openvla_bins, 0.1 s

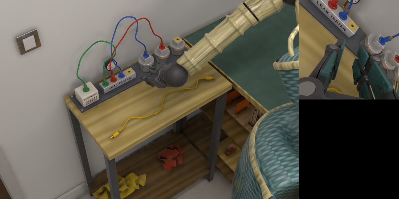R -1 -91 1770, -40 -2 92, 53 -82 21, 26. Camera 1389, -2 -65 -76

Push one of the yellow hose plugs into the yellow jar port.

142 125 131 120 133 117 59
